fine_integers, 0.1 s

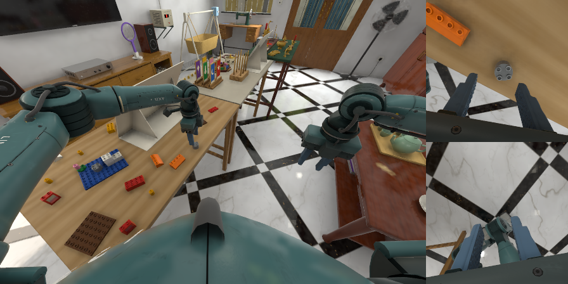R 358 -307 145, 0 0 -100, -45 -89 0, 39. L 554 70 75, 0 0 -100, 98 -20 0, 54. Base. Head -1 46. Camera 110 -2 505, 69 -2 -72, -3 -100 0
35799,-30734,14531,30537,-7229,-65,3856,55384,6995,7528,24346,19789,-21,5358,0,0,0,-258,8036

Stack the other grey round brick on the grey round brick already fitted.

35791,-30729,14528,30545,-7231,-72,3856,56888,5395,6070,24321,19738,66,5358,-8,12,0,-258,8036
